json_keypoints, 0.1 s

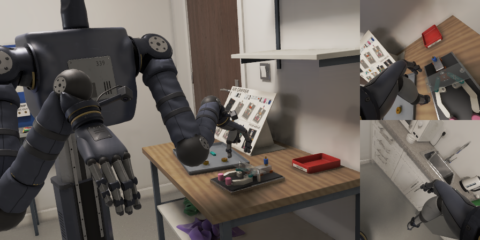R 469 -134 262, 0 0 -100, 100 0 0, 96, tips 15 -12 123, 21 106 124, 4 106 125, -13 107 122, -28 104 102. L 95 551 100, -1 0 -100, -7 -100 0, 71, tips 15 -4 124, 24 -90 126, 6 -90 126, -10 -41 66, -22 -39 60. Base. Camera 1059 -403 524, -79 57 -20, 60 80 -9
{"right": {"points": [469.2, -133.6, 382.1, 411.1, -133.7, 262.1, 527.1, -133.7, 262.1], "thumb": [15.0, -11.9, 123.1], "index": [21.1, 105.6, 124.2], "middle": [4.0, 106.2, 125.3], "ring": [-12.5, 106.7, 121.6], "little": [-28.1, 104.3, 102.2]}, "left": {"points": [96.2, 550.8, 220.0, 91.7, 505.6, 99.9, 98.5, 596.8, 100.1], "thumb": [14.9, -3.5, 124.2], "index": [24.2, -89.9, 125.5], "middle": [6.1, -90.1, 125.6], "ring": [-10.3, -40.7, 65.7], "little": [-21.7, -38.7, 59.9]}, "base": [0.0, 0.0, 0.000]}

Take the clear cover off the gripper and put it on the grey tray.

{"right": {"points": [469.2, -133.5, 382.2, 411.2, -133.5, 262.2, 527.2, -133.5, 262.2]}, "left": {"points": [116.2, 551.6, 219.8, 107.4, 506.6, 99.9, 125.3, 596.1, 99.8], "thumb": [15.0, -4.3, 124.2], "index": [24.2, -90.0, 125.5], "middle": [6.1, -90.3, 125.6], "little": [-21.2, -39.2, 59.6]}, "base": [0.2, 0.2, 0.000]}
